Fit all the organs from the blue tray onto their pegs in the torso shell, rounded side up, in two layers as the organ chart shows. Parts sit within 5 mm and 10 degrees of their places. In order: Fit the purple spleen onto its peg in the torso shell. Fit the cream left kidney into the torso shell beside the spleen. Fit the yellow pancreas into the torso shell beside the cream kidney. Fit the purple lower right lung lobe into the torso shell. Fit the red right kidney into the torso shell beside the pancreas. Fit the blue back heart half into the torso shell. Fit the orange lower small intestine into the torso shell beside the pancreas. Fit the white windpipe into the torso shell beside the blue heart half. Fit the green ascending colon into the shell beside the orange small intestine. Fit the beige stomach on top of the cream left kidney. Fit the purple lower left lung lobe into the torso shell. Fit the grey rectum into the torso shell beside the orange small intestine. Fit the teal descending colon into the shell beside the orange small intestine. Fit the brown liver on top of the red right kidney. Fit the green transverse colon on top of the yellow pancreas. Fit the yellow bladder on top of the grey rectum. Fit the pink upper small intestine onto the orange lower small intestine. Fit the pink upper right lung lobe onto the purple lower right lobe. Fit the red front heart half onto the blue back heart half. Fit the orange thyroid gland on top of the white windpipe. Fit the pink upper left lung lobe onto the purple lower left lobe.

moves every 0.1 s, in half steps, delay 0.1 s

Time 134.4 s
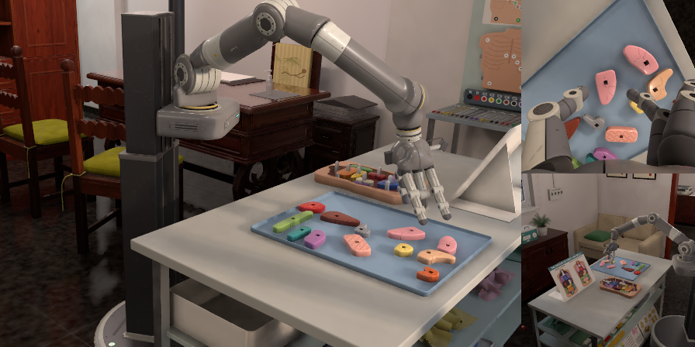C518 R602633601519598503512501401066t500454676i530623659m500544678r470625657e511524645

R509536400497552494500
R506540410497544494500
R507532430497534494500
R506524453497524496500
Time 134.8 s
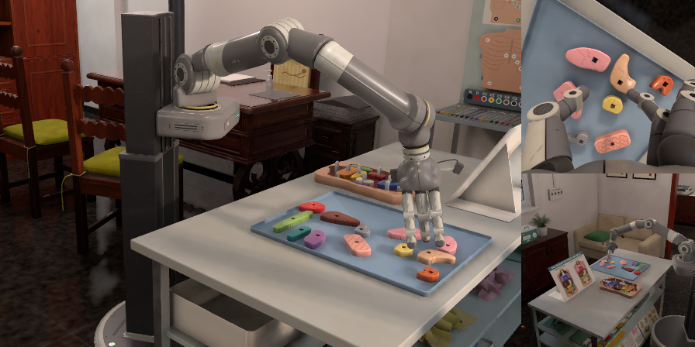C518 R604640579522597495473501404066t500454676i530623659m500544678r470625657e515539640

R503512477498512498500
hold
hold
hold
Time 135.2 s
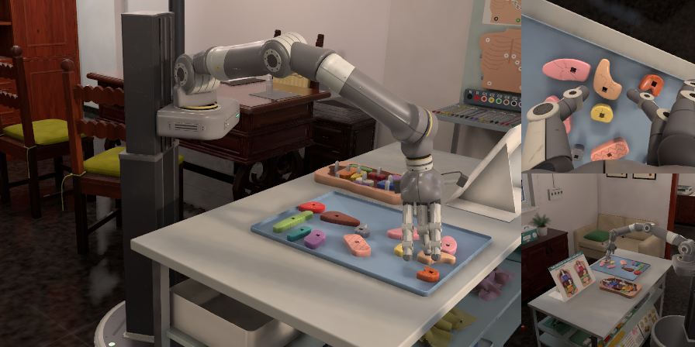C518 R605643572522597491462501408066t500454676i530623659m500544678r470625657e517546639

R504510499
R506522497498500500500
R504528499
R502526500
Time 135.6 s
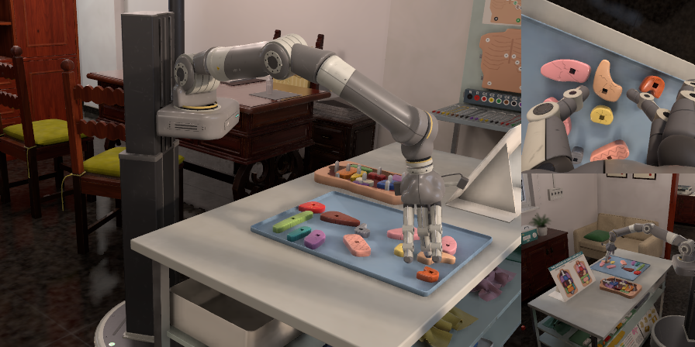C518 R605645572522597491462500407066t500454676i530623659m500544678r470625657e518548639

R500522500
R500516500
R500508500
hold
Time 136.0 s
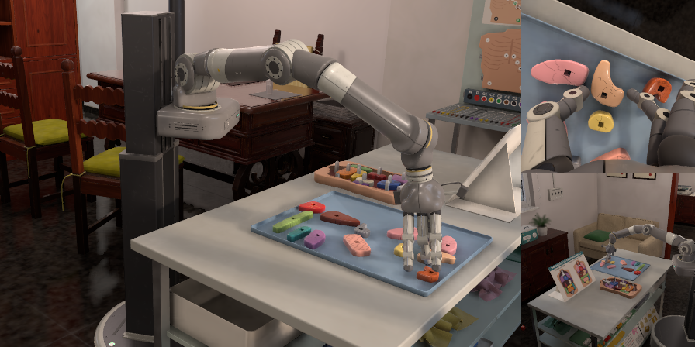C518 R606650572522597490462499407066t500454676i530623659m500544678r470625657e519551638

hold
Rt500504500i500502498m500496500
R500502500t500505500m500495500
R500500500t500505500m500495500
Rt500501500m500495500
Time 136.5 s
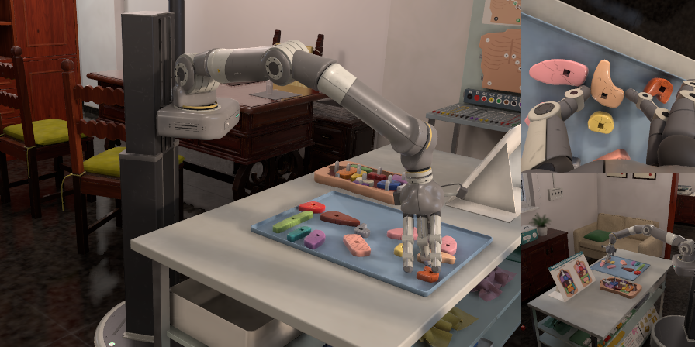C518 R606651572522597490462499407060t500457676i530622659m500540678r470625657e519551638

Rt500502499m500496499
Rt500508499i500499500m500488498r500496504
R500498500t500514497i500496504m500481495r500493506
R500494500t500515497i500493506m500479495r500493506
R498484502t500515497i500493505m500478495r500492506
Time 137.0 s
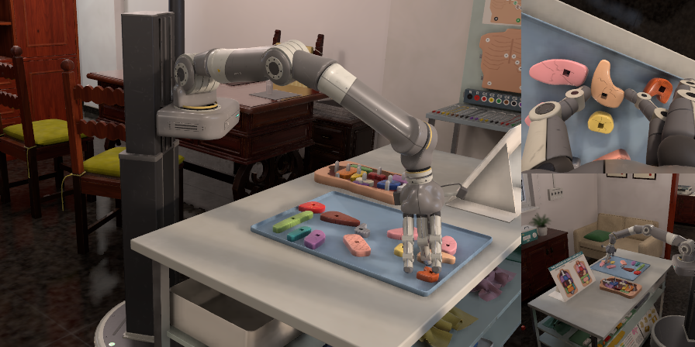C518 R606651572522597490462499407057t500458676i530618663m500538678r470621660e519551638

R499472504500498500500i500493505r500492506
R498456514500494500500i500493505r500492506
R496442531500488500500i500493505r500492505
R492442564500478500500i500495503r500492505
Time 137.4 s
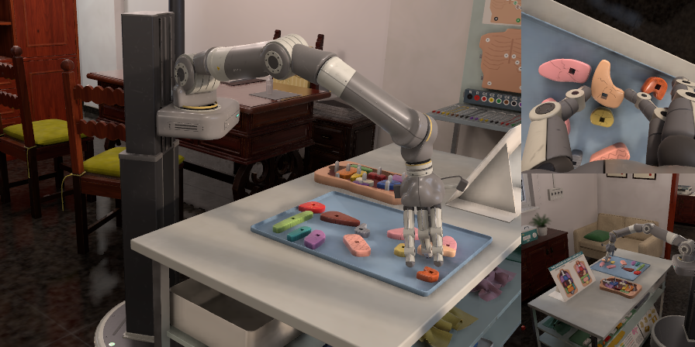C518 R605645573523597491464499407056t500459676i530610668m500538678r470612667e518546639

R488450594500468500500i500499501
R485470613500460502500i500501499r500494503
R486488621502458502500e468434518
R486500623502456502500r500495502
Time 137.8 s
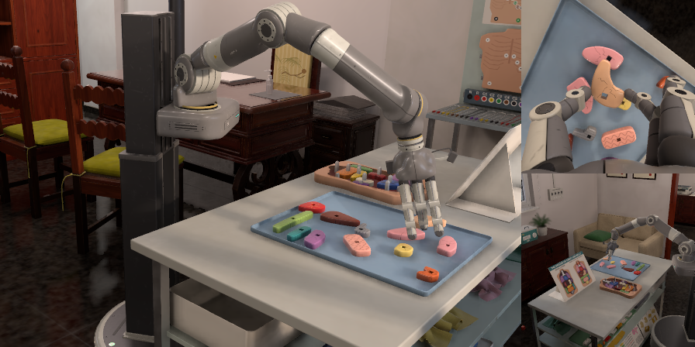C518 R603635591525597495486498401056t500459676i530604673m500538678r470604672e512525644

R486500621502456502500r500495502
R486498625502456500500r500495502
R486500625502456500500
R484500621502456502500
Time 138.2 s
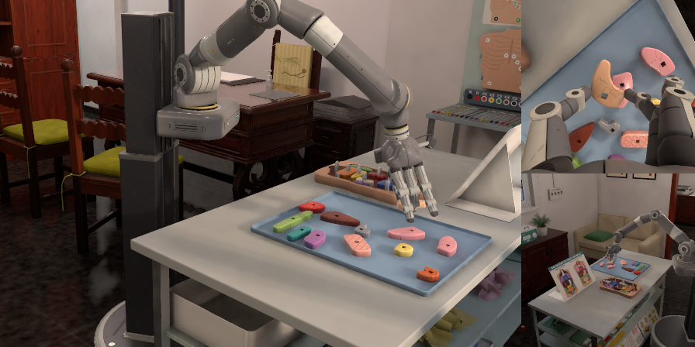C518 R600635619525597503519499402056t500459676i530603674m500538678r470597675e506514649

R486500621502458502500e490478513
R486500623502458502500
R486500623502456502500
R488498623502456500500
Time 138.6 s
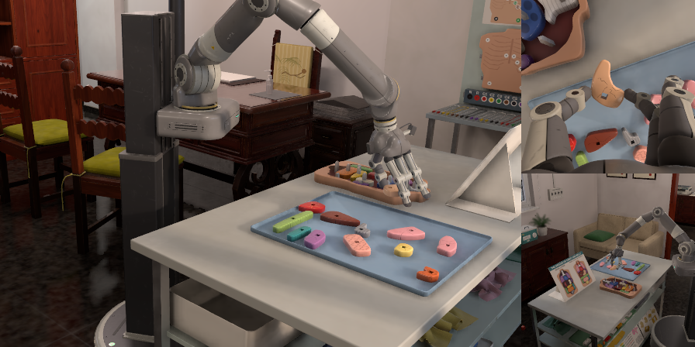C518 R596635646522597511550499413056t500459676i530603674m500538678r470595676e504508653

R486500623500456500500
R486502621500458502500
R486502621502458502500e514498516
R487504615502460502500e516502514
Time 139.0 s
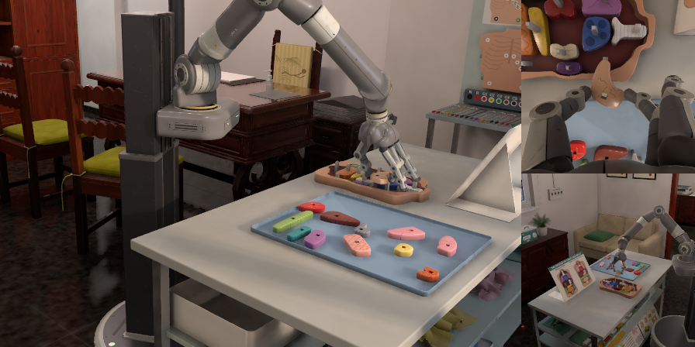C518 R593635673517597518576499435056t500459676i530603674m500538678r470595676e505504659

R488506605502462500500e520504517
R491504582500470500500e518504516
R494502559500480500500e514504512
R496502531502490500500e509502507
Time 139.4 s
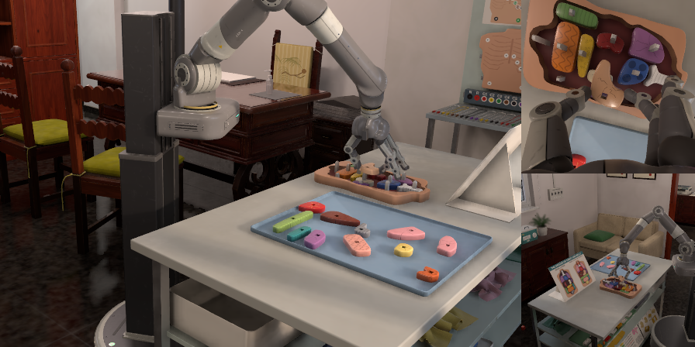C518 R590636695511597522591499458056t500459676i530603674m500538678r470595676e509505663

Re504502499
hold
hold
R500504500
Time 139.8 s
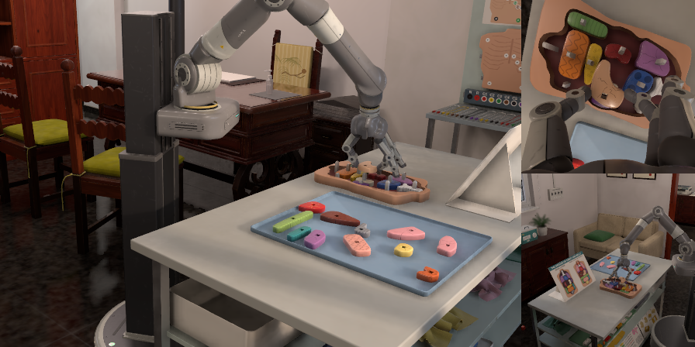C518 R590636699510597523593499462056t500459676i530603674m500538678r470595676e510505664

R500510502
R500512500
R500512500
R500512500
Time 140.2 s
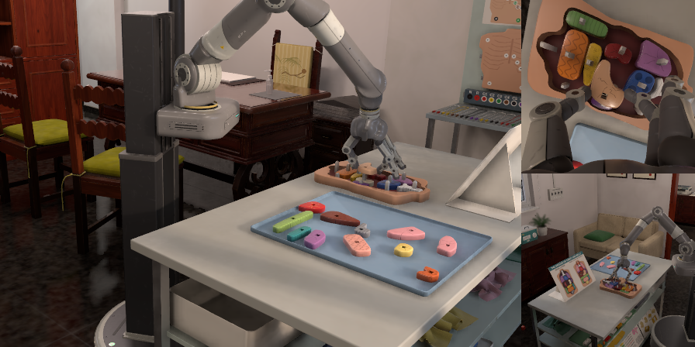C518 R590638700510597523593499462056t500459676i530603674m500538678r470595676e511506663

R500512500498500500500
R500512500
R500512500
R500512498
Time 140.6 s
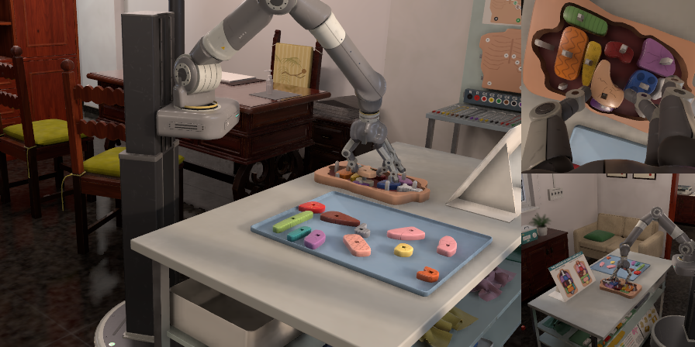C518 R590641700510597522593499462056t500459676i530603674m500538678r470595676e513507664

R500512498
R500512500
R500510500
hold
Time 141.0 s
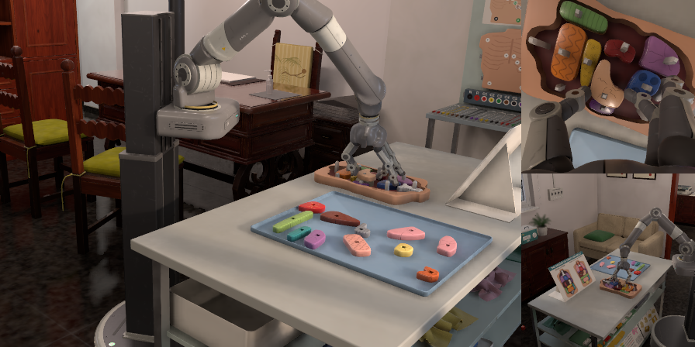C518 R590643700510597522592499462056t500459676i530603674m500538678r470595676e514508664

hold
hold
R500502500t500507499i500503498m500489498
Rt500499500i500501500m500499500
Rt500498500m500501500
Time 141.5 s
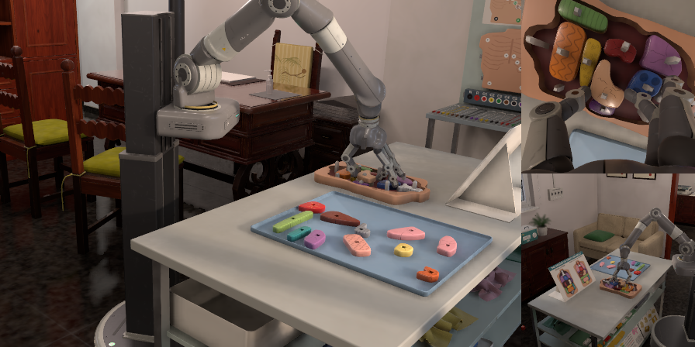C518 R590644700510597522592499462057t500458676i530602674m500539678r470595676e515509664

R500496500t500497500m500502500
R500486500i500500501m500502500
R499474496m500502500r500502499
R494460487i500507496m500502500r500510495
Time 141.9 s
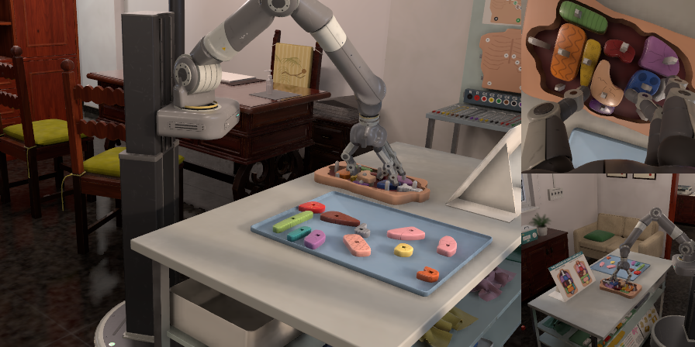C518 R590642700510597522592499462062t500456676i530603673m500541678r470595676e514508664

R486452472498502502500i500510493r500519489
R470464439496502503500i500515489r500520488
R458484411494500503500i500511492r500517488e454486470
R452498397495500505500r500511492
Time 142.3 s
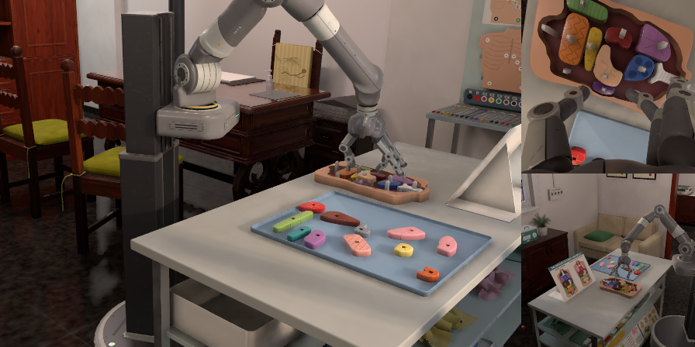C518 R585634690510598520592499461063t500455676i530612667m500542678r470615665e507502663

R452500395495500505500i500510491r500507494
R450500398495502505500i500508493
R450500398495502505500i500505496
R452500397494500503500r500501499
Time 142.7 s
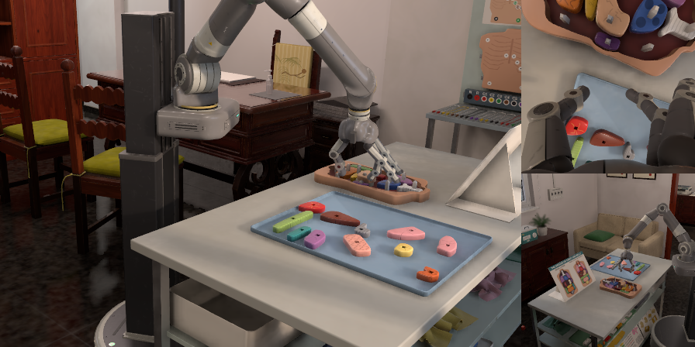C518 R574634667507598516592500461063t500455676i530620662m500542678r470624658e497500656

R452500397492500503500i500505496
R450500398493502505500i500503497e467500476
R452500397493502505500e466504474
R452502397494502503500i500502498
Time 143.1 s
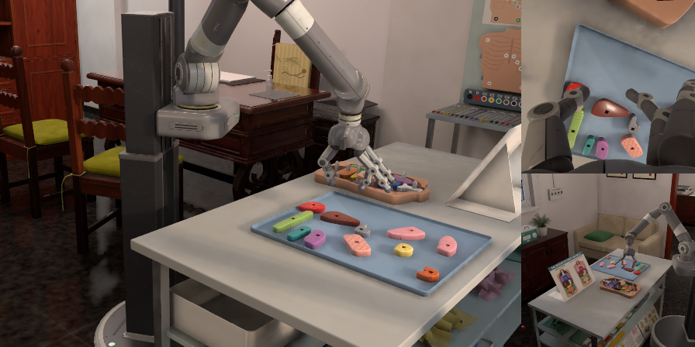C518 R564634644505599511592500460063t500455676i530623659m500542678r470624657e489500651

R452500397494500503500i500504496
R450500398493500505500i500504496
R452502397492502503500
R452508399492502503500
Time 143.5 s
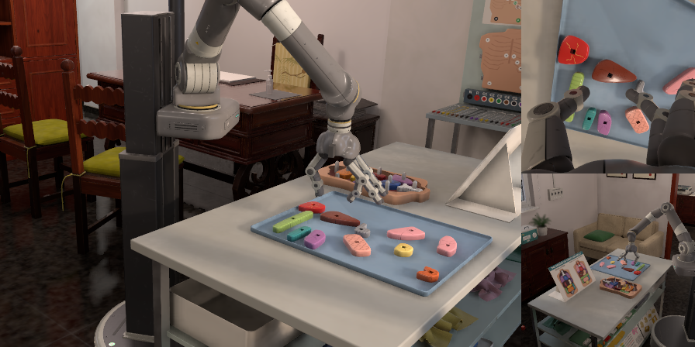C518 R553634621503600507592500460063t500455676i530622659m500542678r470624657e482501646

R452516399492502503500i500503497
R455524405492500503500e486528468
R461524417494500503500i500503497e488530467
R469520436494502503500e493522477
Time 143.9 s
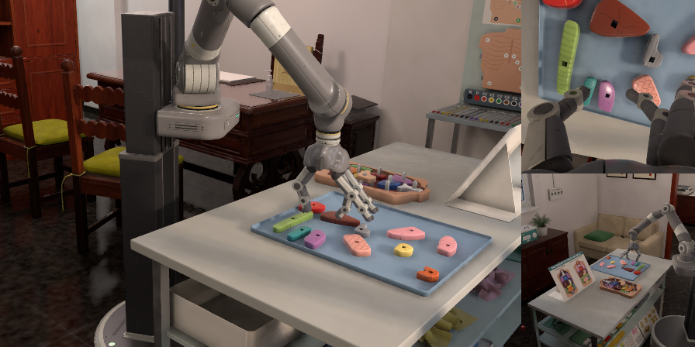C518 R543638600501600502591500459063t500455676i530621660m500542678r470624657e478506640

R480514456
R491508479
R497502494i500503497
hold
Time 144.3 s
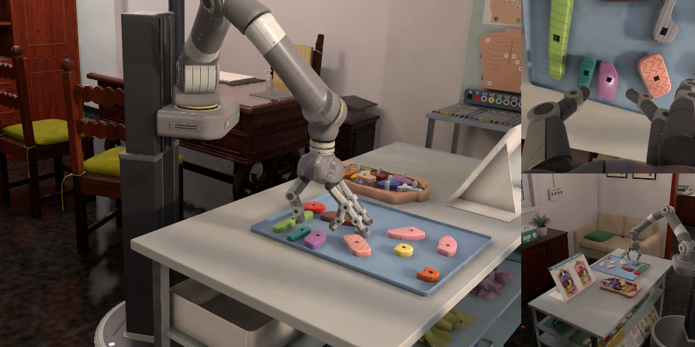C518 R539641591500600501591500458063t500455676i530621660m500542678r470624657e477510636

hold
R502510500t500504500i500505496m500496500
R502520500t500505500m500495500
R504524499t500505500m500495500
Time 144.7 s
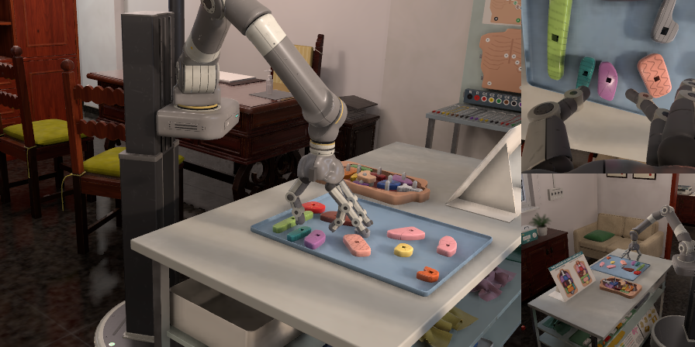C518 R540642591500600500591500458060t500457676i530622659m500541678r470624657e477510635

R504522497498500500500t500505500m500495500
R504522499t500501500m500499500
R504522499t500508498i500498502m500487497r500497502
R506512497t500503500i500500499m500498500r500501500
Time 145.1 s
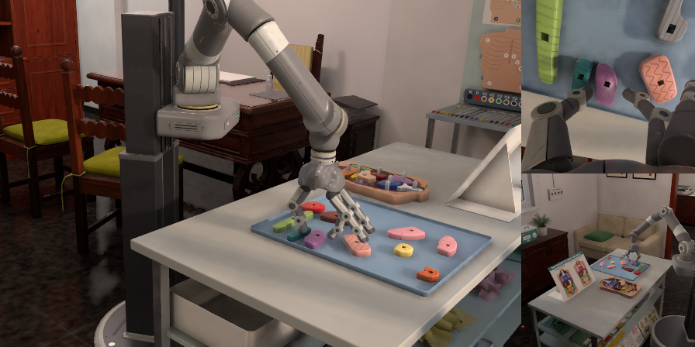C518 R540647591500600500591500458051t500461676i530625657m500536678r470624657e479513634

R508508497t500508499i500499501m500489498r500499501
R510506497t500499501i500501499m500504501r500502499
R510502497t500497501i500504497
R512502496t500496501i500503497r500501499
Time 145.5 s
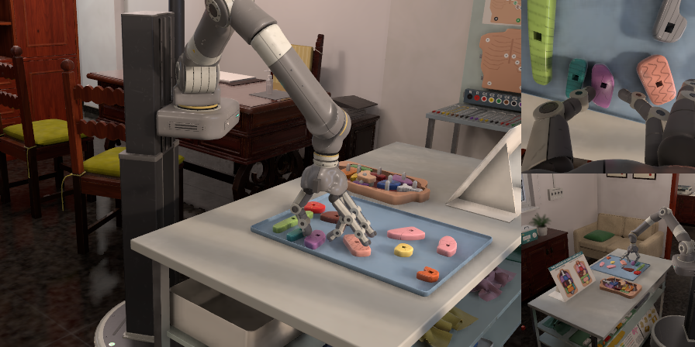C518 R542648590499600500591501458041t500465675i530623659m500530677r470624657e481514633

R510504497t500498501i500501499
R504506499
R496510503
R494514503t500502501
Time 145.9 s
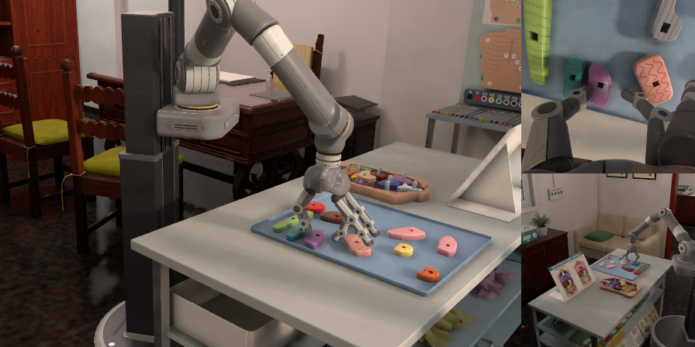C518 R543648590499600500591501458049t500461676i530625657m500534678r470624657e482515633

R494518503
R496518503
hold
hold
R500508500
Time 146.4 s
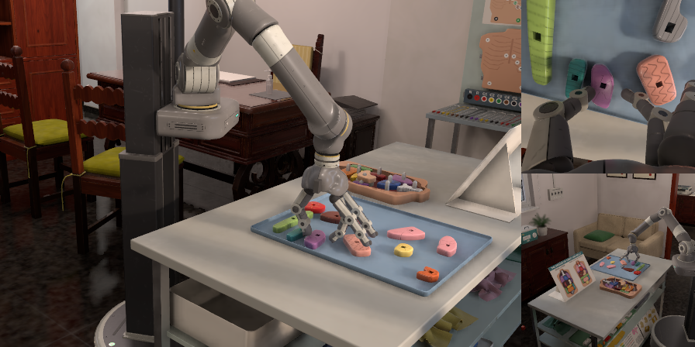C518 R542648590498600500591502458045t500465675i530625657m500534678r470625657e482515633

R500496500t500497502
R500482500
R500470500t500497501
R500470500t500499499
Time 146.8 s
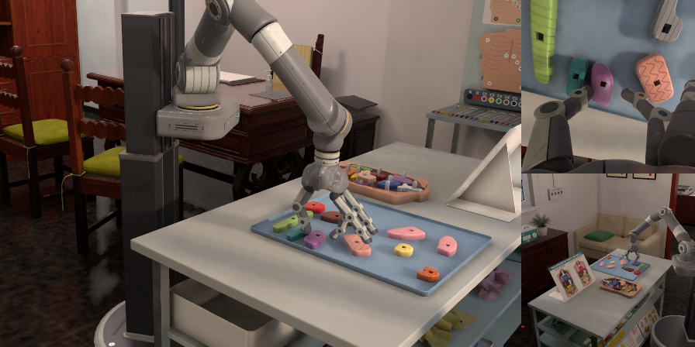C518 R542646590499600500591501459047t500463677i530625657m500534678r470625657e481514634

R500478500t500501499
R498490500
hold
R500498500
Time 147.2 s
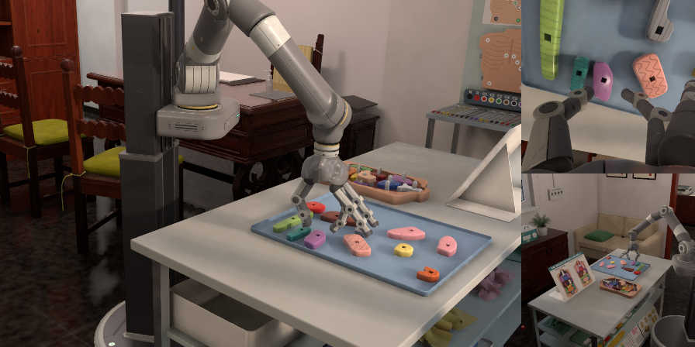C518 R542642590500600499591500458047t500463676i530625657m500534678r470625657e479511635

hold
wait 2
R494502503
R486504504
R486506504502498500500
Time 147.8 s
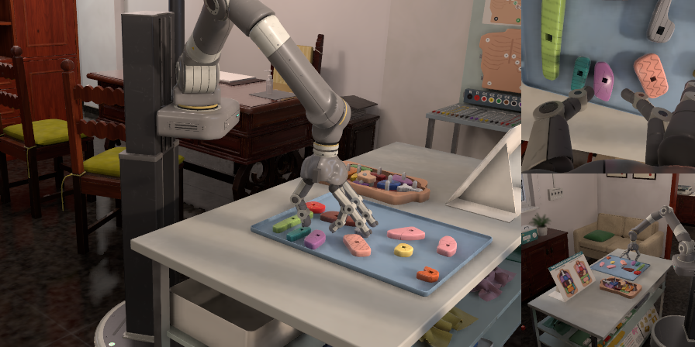C518 R541642591500600500591500458047t500463676i530625657m500534678r470625657e479511636

R492508503
R496506503500500500500
hold
R500500500
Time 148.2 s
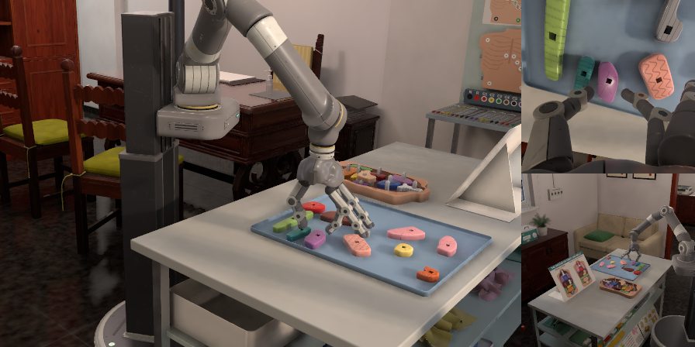C518 R539643591500600500591500459047t500463676i530625657m500534678r470625657e478511635

hold
hold
hold
R504508501
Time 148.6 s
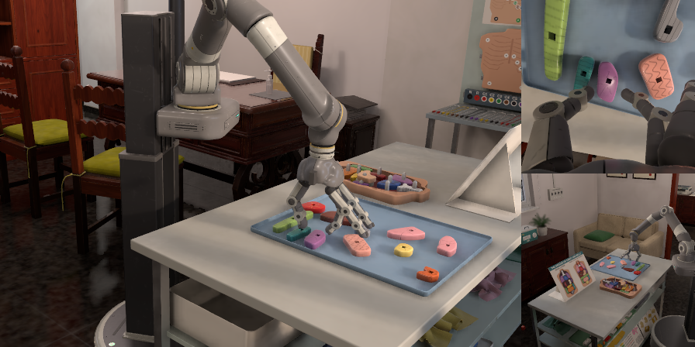C518 R539643591500600500591500459047t500463676i530625657m500534678r470625657e478511635

R506518501
R504524499
R502522500
R504514497e501514490
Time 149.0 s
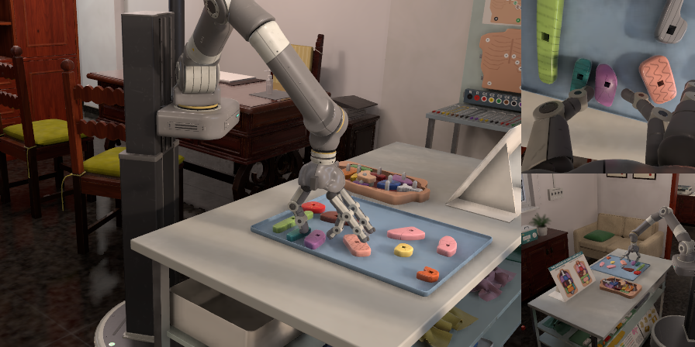C518 R540647591500600500591500459047t500463676i530625657m500534678r470625657e480513634

R508504497
R509500495
R512500496
R510500497
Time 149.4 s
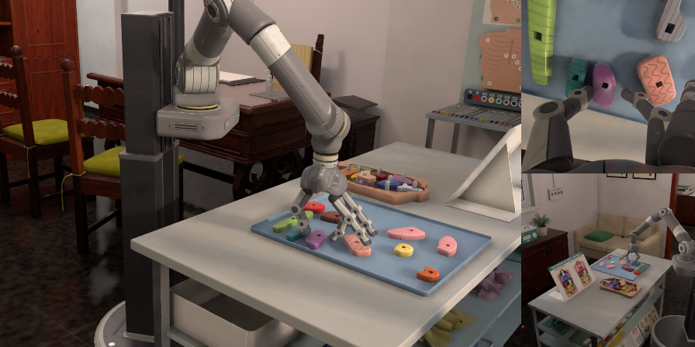C518 R542648590500600500591500459047t500463676i530625657m500534678r470625657e480515633

R508500497
R500504498
R494506503
R492510503t500500499
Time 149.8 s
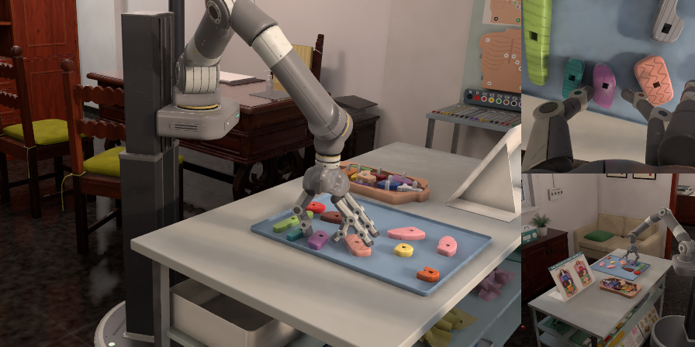C518 R543649590500600500591500459047t500463676i530625657m500534678r470625657e481516632

R494510503
hold
R500502500
hold
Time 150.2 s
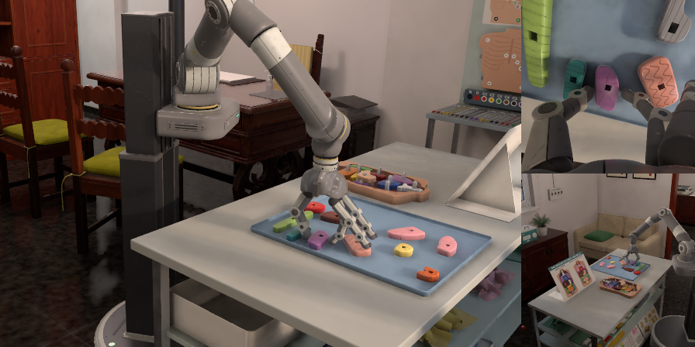C518 R542650590500600500591500459047t500463675i530625657m500534678r470625657e481516632

Rt500500501
Rt500503501m500497501
Rt500504500m500496500
R500502500t500505500m500495500
Rt500499500m500495500
R500500500m500495500
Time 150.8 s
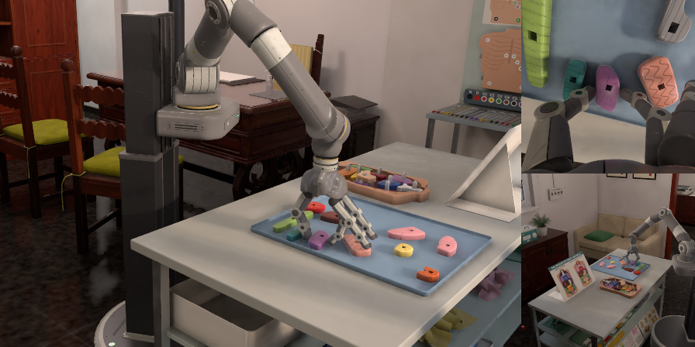C518 R542651590500600500591500459041t500466676i530625657m500530678r470625657e481516632

Rt500503499m500496499r500499501
Rt500510498i500496503m500490497r500494505
R498498500t500516496i500493506m500483494r500493506
R500494500t500515496i500493506m500482493r500492506
R500484502t500515496i500492506m500480493r500492506
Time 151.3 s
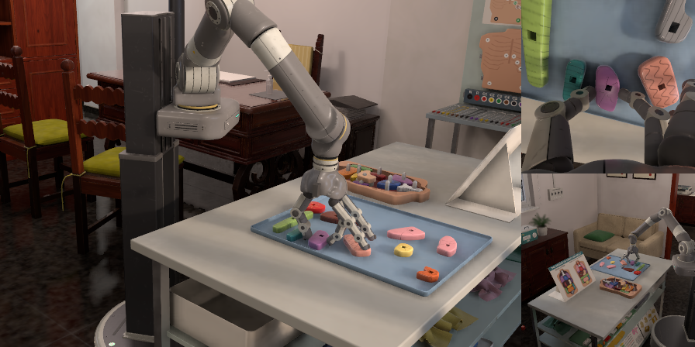C518 R542651590500600500591500459037t500467676i530621660m500528678r470620661e481516632

R503474504500502500500i500492506r500492506
R508458511500506500500i500492506r500492505
R516444526500512500500i500492505r500492505
R533442554500526500500i500492505r500492505
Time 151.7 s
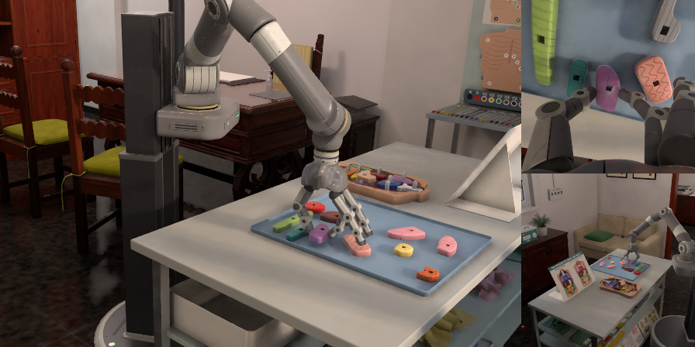C518 R542645591500600500590500457036t500468675i530612667m500528678r470610668e480512635

R551452580500540500500i500494504r500492505
R563472594500546500500i500494504r500492504e539470547
R564488600502548502500i500496502r500493503
R562498601502548502500i500499500r500495502
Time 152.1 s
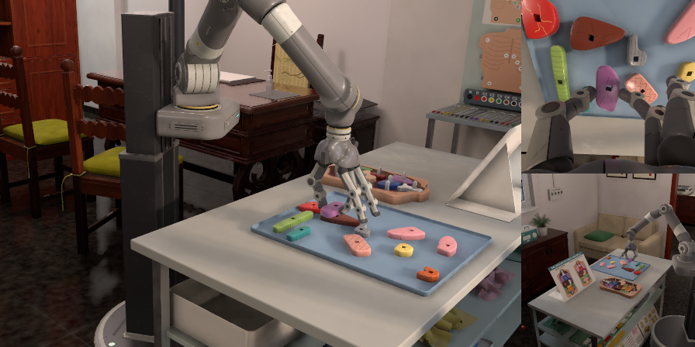C518 R553635607500600499576499434036t500468675i530603673m500528678r470601674e485503645

R564500600502550500500
R564500602500550500500i500498501r500498501
R564498600500548500500
R564500600500548498500e547496546
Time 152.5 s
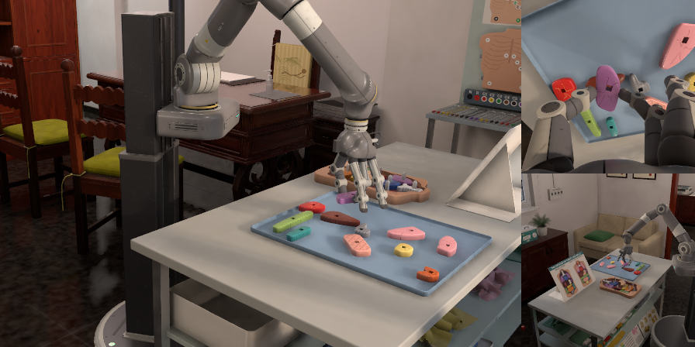C518 R566635629499600500546500411036t500468675i530602673m500528678r470596676e497501656

R564500602500550498500e545500546
R562500601500550500500
R564500602502550500500
R564500600502550500500
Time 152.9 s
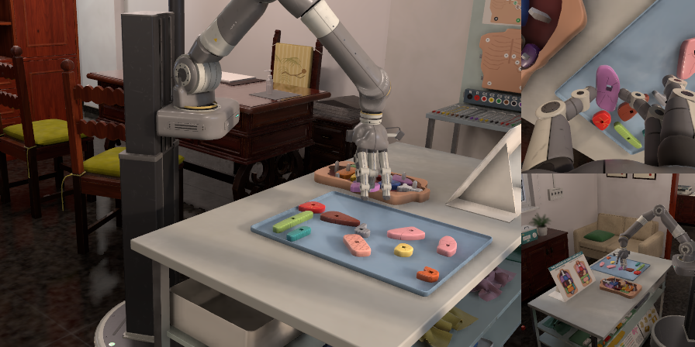C518 R580635652500600500509500400036t500468675i530599675m500528678r470595676e508501667

R562502599500548498500
R559504595500546498500
R554506586500542500500e541518547
R541506565500532500500e531518534
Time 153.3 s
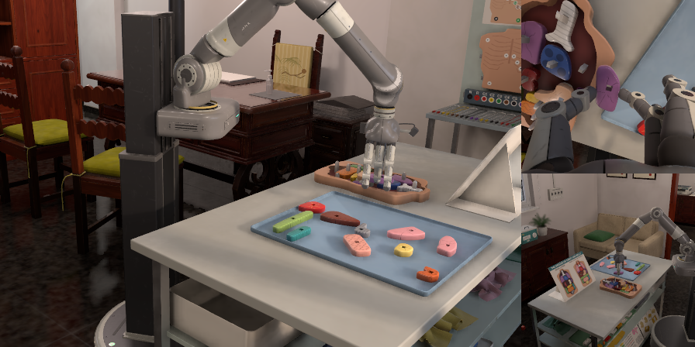C518 R594635674500600500472500404036t500468675i530599675m500528678r470595676e518503680

R530502544500522498500e520512526
R513500524500512498500
hold
R500500498
